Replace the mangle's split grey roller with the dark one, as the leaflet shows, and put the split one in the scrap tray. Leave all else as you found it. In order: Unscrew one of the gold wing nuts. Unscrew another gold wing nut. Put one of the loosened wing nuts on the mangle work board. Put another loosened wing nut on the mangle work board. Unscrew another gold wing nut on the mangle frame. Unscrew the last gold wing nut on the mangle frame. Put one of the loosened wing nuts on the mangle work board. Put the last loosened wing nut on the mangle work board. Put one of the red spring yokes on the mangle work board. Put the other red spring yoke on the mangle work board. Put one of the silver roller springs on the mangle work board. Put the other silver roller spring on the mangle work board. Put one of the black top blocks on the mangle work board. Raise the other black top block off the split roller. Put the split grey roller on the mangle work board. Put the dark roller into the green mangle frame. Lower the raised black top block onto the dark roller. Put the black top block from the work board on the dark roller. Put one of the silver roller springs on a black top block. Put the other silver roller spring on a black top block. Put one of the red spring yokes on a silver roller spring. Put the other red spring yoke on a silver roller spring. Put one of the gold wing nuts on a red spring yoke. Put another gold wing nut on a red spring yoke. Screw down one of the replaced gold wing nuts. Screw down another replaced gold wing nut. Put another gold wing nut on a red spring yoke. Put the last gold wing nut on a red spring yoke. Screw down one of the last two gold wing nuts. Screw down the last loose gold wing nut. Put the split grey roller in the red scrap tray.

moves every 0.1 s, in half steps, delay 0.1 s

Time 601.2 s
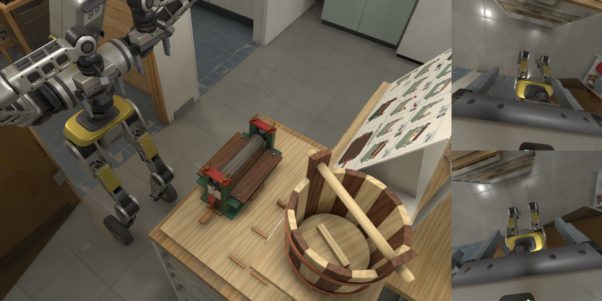C552 R409683439500600500436500423110e354641395 L440680485500600500436500423110e472646546

hold
B504500505
B515500517
B530501533
R507502497 B543502548
B552503559
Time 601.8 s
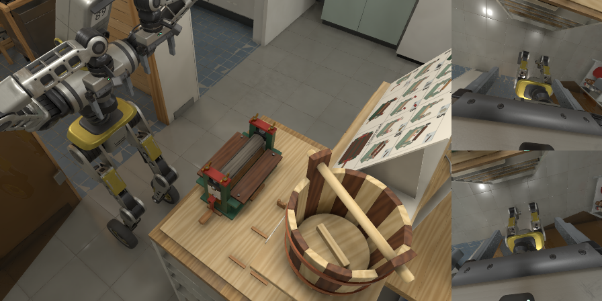C552 R424683436500600500444500417110e373641387 L450680484500600500444500417110e476646549

B557503564
R502500501 L501500503 B557503564
B553503560
B546503552
B535502539
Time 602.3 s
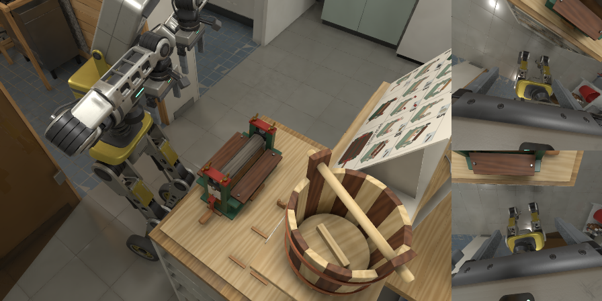C552 R459683434500600500463500407110e416641375 L475680486500600500463500407110e485646554

B520501524
B507500507
R493498500 L494498498 B501500489
B502500472
B505499458
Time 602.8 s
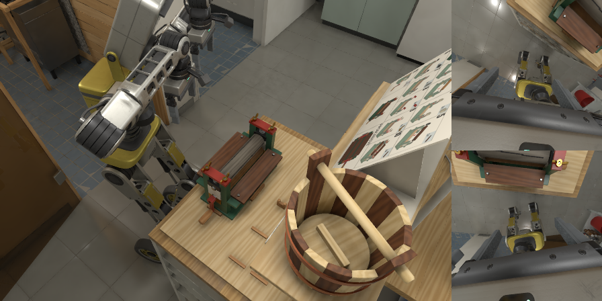C552 R468683433500600500466500406110e433641373 L481680487500600499466499406110e490646556

R502502497 B508499447
B509499438
B510500433
B510500433
L501500498 B509500437
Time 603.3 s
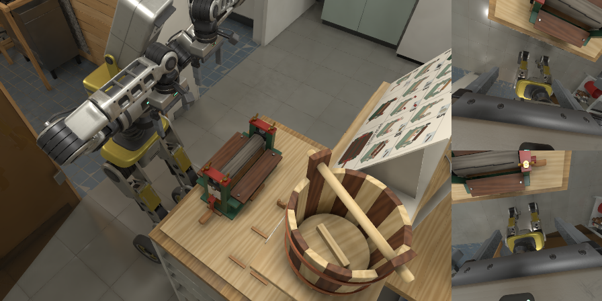C552 R461683419500600500446500416110e414641369 L486680468500600500446500416110e509646536

B508499444
B507499455
L499500502 B504500470
B502500486
L501500506
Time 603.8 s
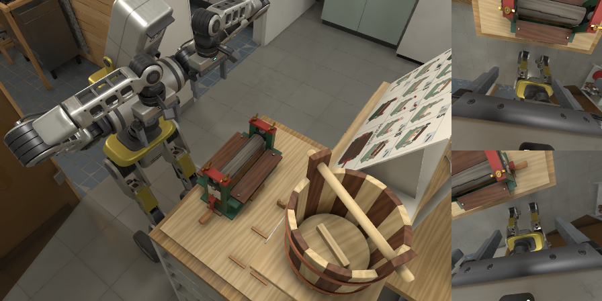C552 R454683410500600500432500427110e396641369 L487680454500600500432500426110e522646514

R501498503 L501500503
R500500500 L499500497 B498500508
B496499517
B497499514
R500500500
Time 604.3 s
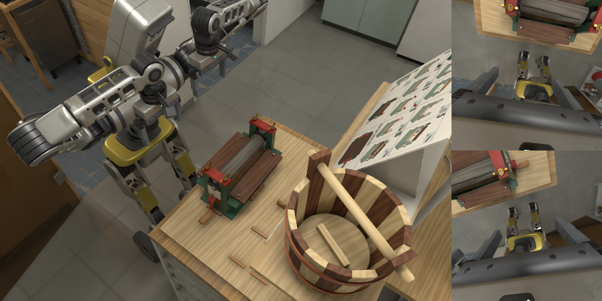C552 R455683412500600500435500424110e398641369 L487680457500600500435500424110e521646517

hold
hold
hold
hold
hold
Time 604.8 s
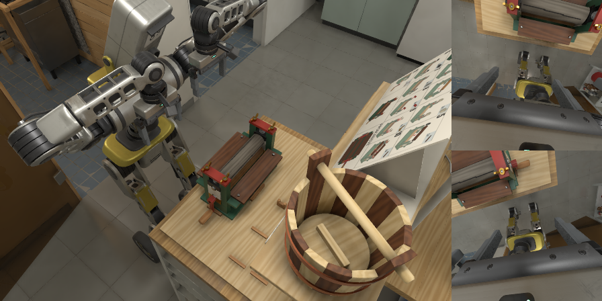C552 R455683412500600500435500424110e399641369 L487680457500600500435500424110e520646518

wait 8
B500500501
B500500504
B499500507
B498500508
B499500507
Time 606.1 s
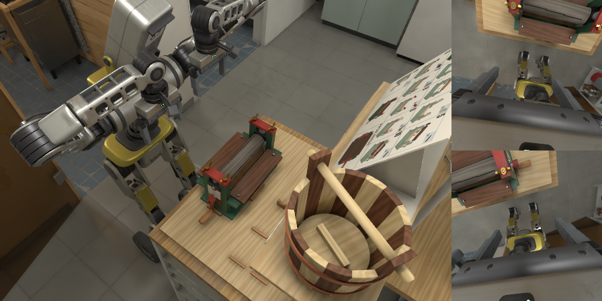C552 R456683413500600500436500423110e400641368 L487680458500600500436500423110e519646519

R500498500500506500460 L500498500500498500460 B501500498
R501496498500518500460 L501496498500496500460
R500494496500536500460 L503492495500490500460
R506490499500562500462e488482518 L509488497500480500464
R514492497500582500500e487474527 L517490499500470500500
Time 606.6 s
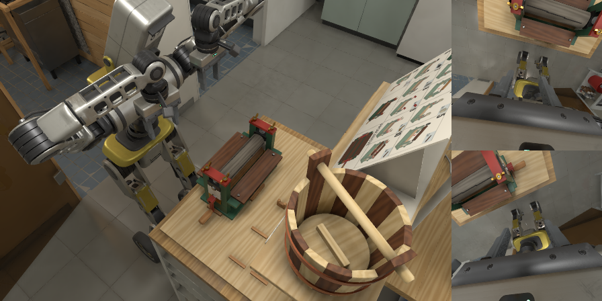C552 R456682412500600500421500439056e399640369 L487679457500600500441500419038e519645519

R522496492500592500500e492474528 L527496499500462500500
R525502490500596500500e496476528 L535502494500456500500
R529506488500598500500e499476531 L539508492500450500500
R533510486498600499500e510484521 L541514491500448500500
R535514487498600499500e518492512 L543518492500446500500
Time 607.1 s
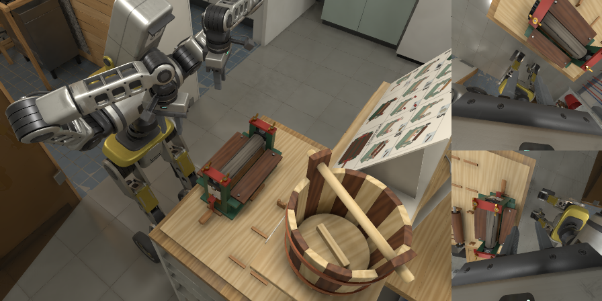C552 R464682409500600500406500533034e399633378 L497680456500600500483500401034e518645522

R535518487500598500500e521498509 L541520491500446500500
R533518486501598498500e521498509 L541520491501448498500
R533520486500598500500e522498507 L541522491499448497500
R533522486500598500500e524498511 L539526492498446499500
R532524487498600499500e523500508 L538528493500446500500
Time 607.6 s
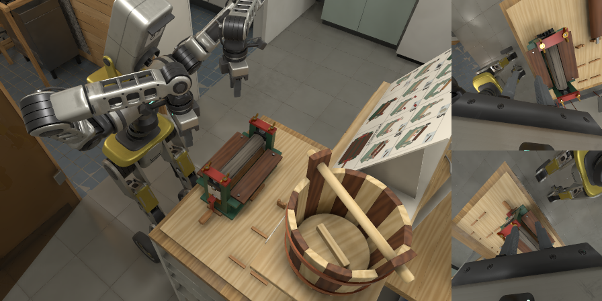C552 R473688405500600500472500596034e405632381 L509686453500600500535500406034e519647523

R529526488498600499500e523500508 L536528492500448500500
R529528488500598500500e525504502 L534530491500448500500
R529528488500598500500e524506504 L533532493500446500500
R526530489500600500500e522506502 L532534495500446500500
R523530491500600500500e519506500 L528534494500448500500
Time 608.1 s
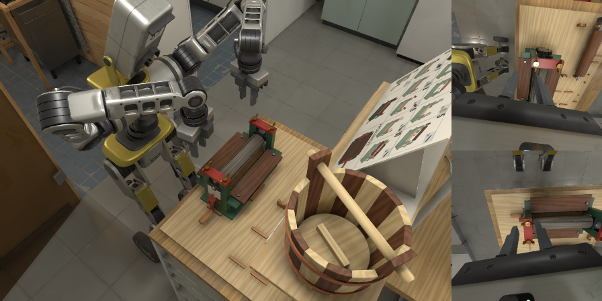C552 R481696402499600500562500578034e412633382 L518695451500600500576501436034e520648523

R520530491498598499500e517504504 L523534494499450497500
R514530493498598499500e514506500 L519534496501456498500
R509526497501596498500e511502502 L513532499500462500500
R506522499501588498500e509502501 L507526497500470500500e512514500
R503518499500572500500e507500504 L503520499500480500500e514520500
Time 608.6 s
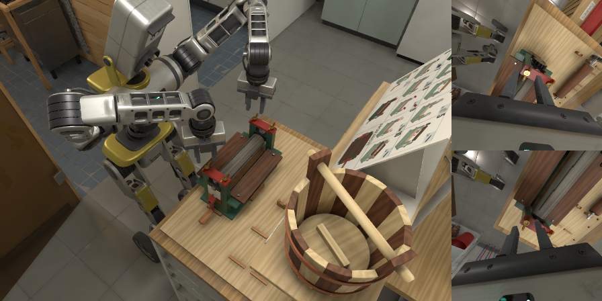C552 R485703400500600500600500507034e416634382 L523703450500600500595500468034e521649522

R503514499500548500500e505500503 L503514499498490499500
R502508501500526500500e504504498 L500510500498496499500
R500504500500510500500 L500504500500498500500
hold
hold
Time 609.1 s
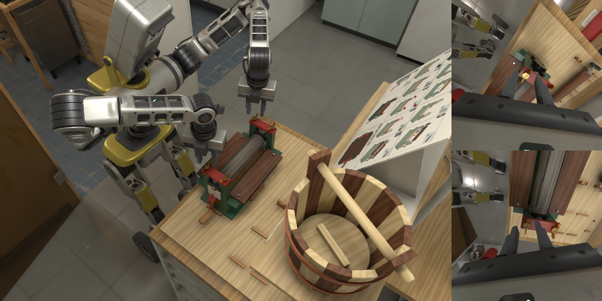C552 R485705400500600500597500475034e417635382 L523706450500600500597500476034e523651522

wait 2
R498512496 L498512496500502500500
R494526494 L495524492
R496530495 L497528493500502500500
R499526497 L498524499
R499516502 L499514502
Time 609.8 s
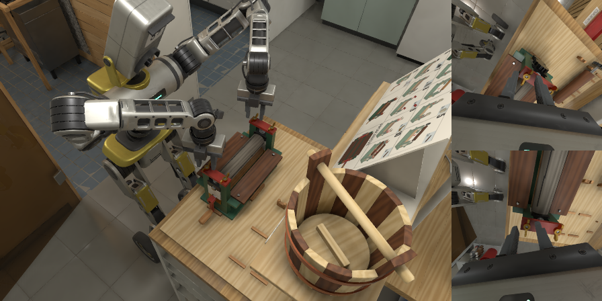C552 R484711399500600500597500475034e417636381 L522710449500600500597500474034e524653521

hold
R500500500 L500500500
R501500498500500500466 L500500500500500500466
hold
R500500500
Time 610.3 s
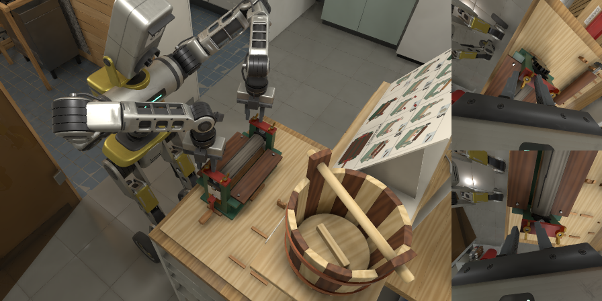C552 R484712400500600500597500475013e418636381 L522712449500600500597500474013e524653521

hold
R500500500500494500500 L500500500500494500500
R500500500500460500500 L500500500500458500500
R500500500500422500500 L500500500500420500500
R500500500500404500500 L500500500500404500500e497494498
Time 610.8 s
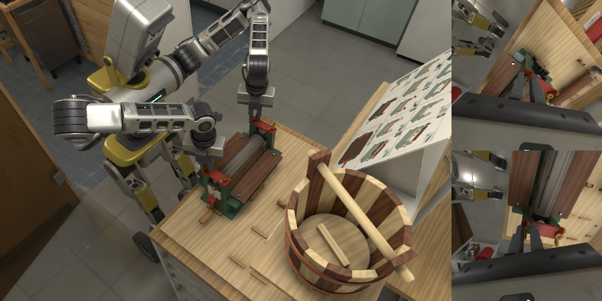C552 R484712400500600500600500496013e418639378 L522712449500600500600500496013e523652521

R500500500500402500500 L500500500500402500500
R500498500500402500500 L500500500500402500500e501500498
R500498500500406500500 L500500500500406500500
R500498500500432500500 L500500500500432500500
R500498500500462500500 L500500500500462500500e500502500
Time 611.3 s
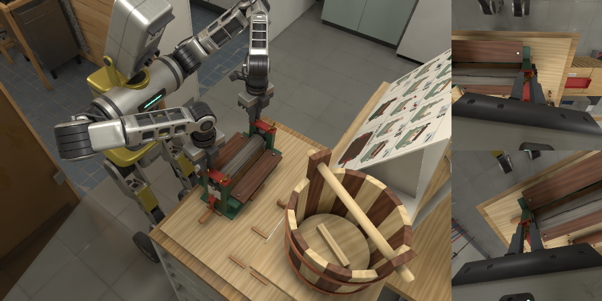C552 R484712400500600500570500571013e419645371 L522712449500600500570500571013e523651521

R500500500500484500500 L500500500500484500500
hold
hold
hold
hold
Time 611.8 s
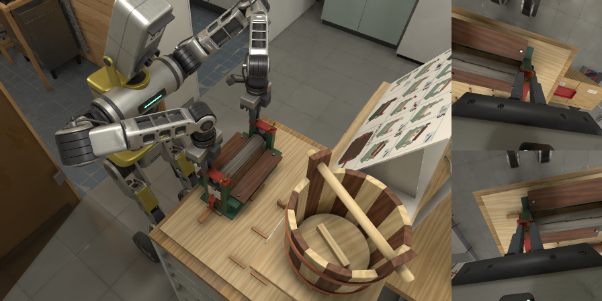C552 R484712400500600500556500583013e419646370 L522712449500600500557500582013e523651521

R500500500500500500511 L500500500500500500511
hold
hold
hold
R500494500 L500494500
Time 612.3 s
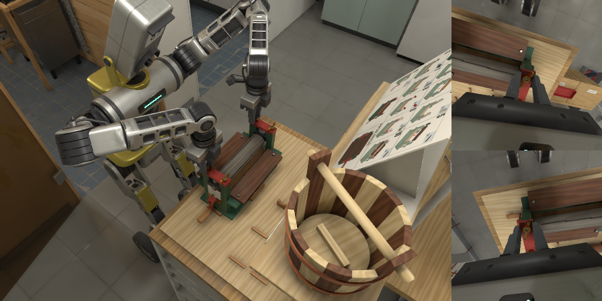C552 R484712400500600500556500583024e419646370 L522712449500600500557500582024e523651521

R500484500 L500486500
R500478500 L500480500
R499476502 L500476500
R487482494500504500476e484488502 L490480493500508500476
R470492480500508500500e465490492 L470492480500522500500
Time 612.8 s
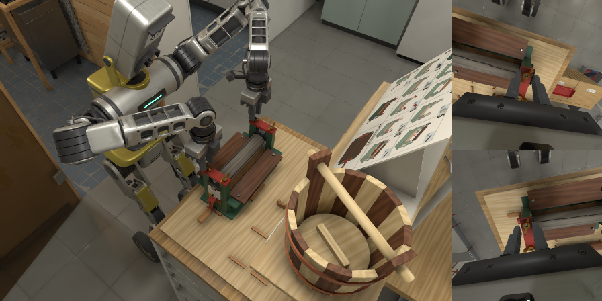C552 R483707399500600500557500582024e417644371 L522707449500600500559500581004e522650521

R466506478500510500500 L466506478500532500500
R483518486500512500500 L482518488500534500500
R510518492500512500500 L510518492500534500500
R533508486499512502500 L536510485500534500500
R546502487500512500500 L548502488500534500500
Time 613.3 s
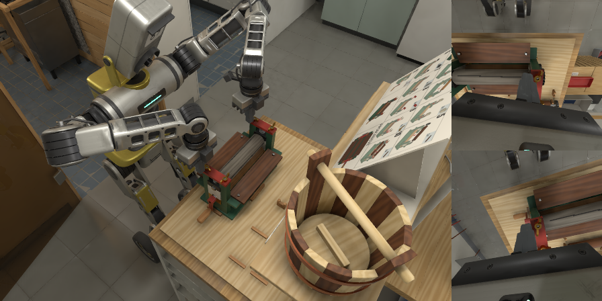C552 R481709395500600500565500576000e413645369 L519709445500600500579500561000e524651517

R549500508502512501500 L550500511500534500500
R538500534500512500500 L538498537500534500500
R521500552498512499500 L517500554500534500500
R494498553500512500500 L488500552500534500500
R466498542501510498500 L459498538500534500500
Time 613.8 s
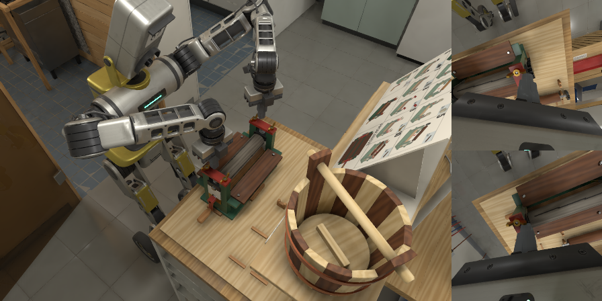C552 R489710403499600500574501567000e424644375 L527709453500600500596500529000e526658525

R451498521501510498500 L447498511500534500500e493492507
R448498492500512500500 L449500484501534498500
R460500467502512501500 L465500458500534500500
R479500448502512501500 L491500444502534501500
R506500447500512500500e489506491 L519500448500534500500
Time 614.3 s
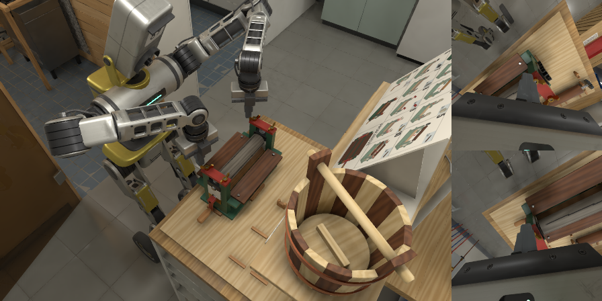C552 R479709401500600500580500560000e415642372 L517709449500600500600500499000e526655522

R531500456499512502500e515504503 L543500466499534502500
R549500479497512501500 L553500496499534502500
R555500507500512500500 L551500524498534499500
R541500532500512500500 L530500546500534500500
R522500550498512499500 L504500557500534500500
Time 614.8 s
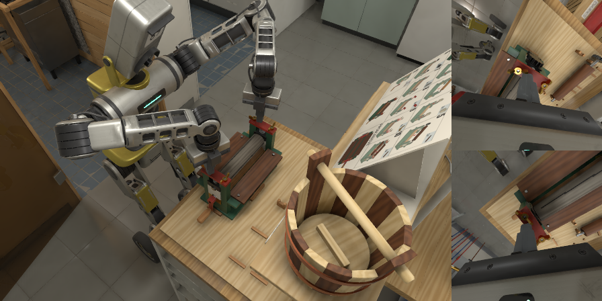C552 R488709395499600501587500550000e419643373 L527709447500600500594500467000e528658518

R494500553498512499500 L476500549500534500500
R469498544501512498500 L452498526501534498500e493498522
R453498522503510499500 L446498499501536498500e494486494
R447498494500512500500 L455498471500534500500
R457500470500512500500 L477500452502534501500
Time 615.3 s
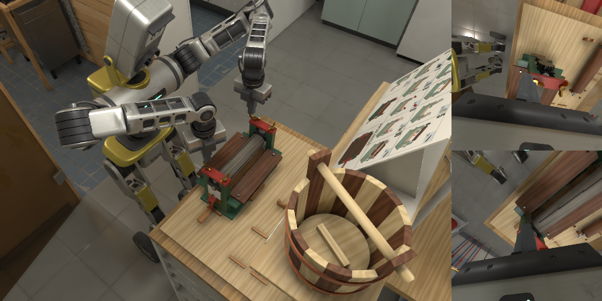C552 R483709405500600500592500540000e419640377 L519709453501600500578499437000e527660526

R476500449502512501500 L503500444502534501500
R504500446502512501500 L529500455500534500500
R531500456499512502500 L551500476497534501500
R547500478499512502500 L553500506499534502500
R554500509500512500500 L543500537500534500500
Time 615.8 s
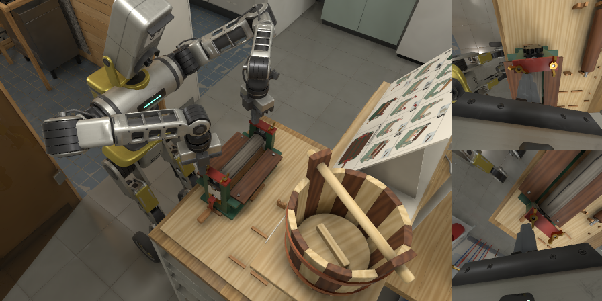C552 R483709394500600500596500529000e414641373 L524709444500600500553500415000e529660515

R544500531498512499500e541494532 L521500552498534499500
R525500550498510499500e528486535 L491500554500534500500e493512551
R497498553501510498500 L464500541501534498500e493502533
R468498546501512498500 L447498516501534498500e496496509
R452500523500512500500 L449498486502534501500e500490481
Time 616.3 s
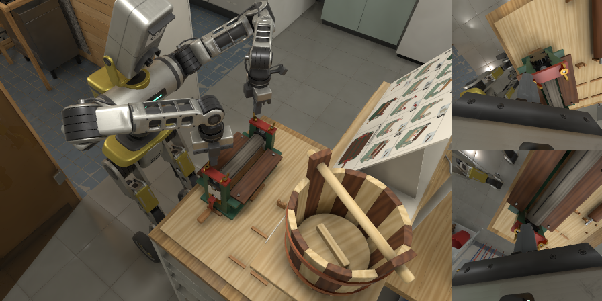C552 R489709404500600500598500518000e422640379 L523709455501600499523499403000e529664526

R447500494500512500500 L461500461502534501500e504486457
R456500472502512501500 L486500448500534500500e505488448
R477498452502512501500 L513498447499536502500
R503500447502512501500 L538500463499534502500
R529500455500512500500 L554500490500534500500
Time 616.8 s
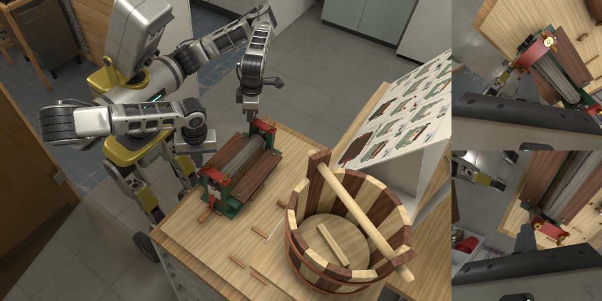C552 R479708398500600500600500507000e412637377 L519708444500600500490500401000e530662516

R547500478500512500500 L552500519500534500500
R554500504499512502500 L534502546500534500500
R545500527498512499500 L507500555500534500500
R523500548498512499500 L479500551500534500500
R507492545500510500500 L468492534500534500500e493500529
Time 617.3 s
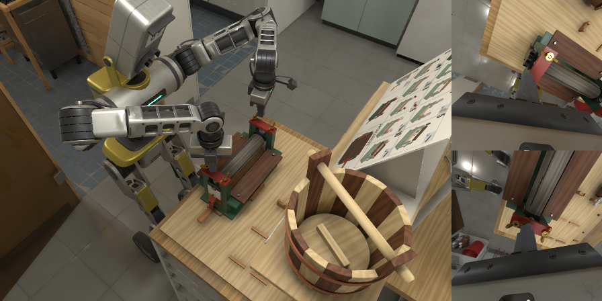C552 R490709398500600500600500495000e421639379 L527708452500600500458500409000e531667522

R501480524501510498500 L480480516500534500500
R488478500501512498500 L492478490500534500500
R466486483500512500500 L493486462500534500500
R464494482500510500534 L491494459502526501534
R481496492 L495498478500512500500
